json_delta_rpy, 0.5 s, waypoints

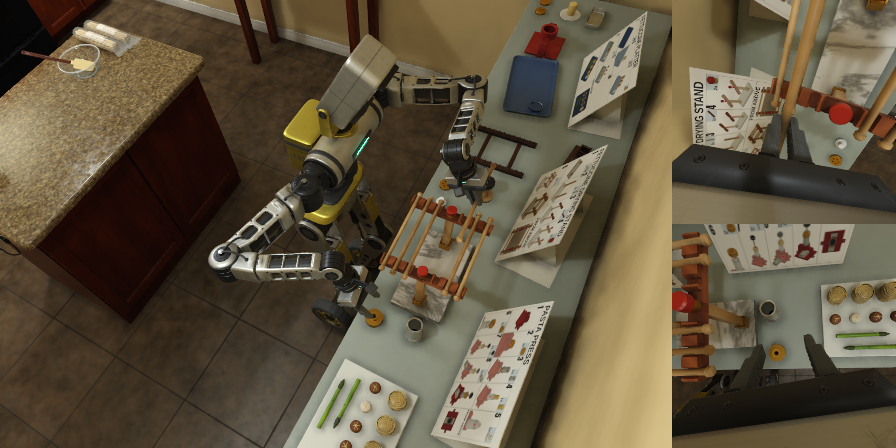R 339 -389 263, 45 8 -89, 17 -99 0, 55. L 473 29 308, 40 2 -91, -91 -2 -40, 10. Base. Camera 633 -856 1572, -33 42 -84, 87 49 -10

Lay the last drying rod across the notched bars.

{"right": {"position": {"x": -0.1, "y": 0.0, "z": 0.0}, "rotation": {"roll": 0.1, "pitch": 0.0, "yaw": 0.0}}, "left": {"position": {"x": -13.0, "y": -115.9, "z": -16.0}, "rotation": {"roll": -0.2, "pitch": -0.2, "yaw": -0.1}, "grip": 0.00}}
